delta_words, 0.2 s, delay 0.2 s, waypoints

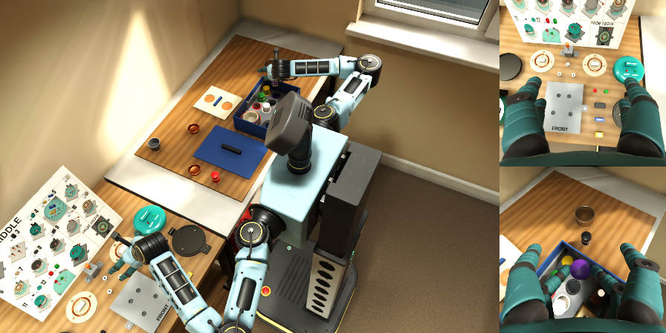R 22 1160 1280, -8 71 70, 99 0 11, 111, tips 19 -66 131, 19 61 132, -19 17 133, -19 -26 132. L -441 1104 468, -56 79 26, 42 0 91, 112, tips 19 66 131, 19 -66 131, -19 -66 131, -19 66 131. Base. Camera 1316, -6 82 57, 100 7 0

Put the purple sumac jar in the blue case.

R right 2 down 2 away 2 open 1t500500500i500501500m500495499r500504499 L right 0 tipaway 0 B500500500
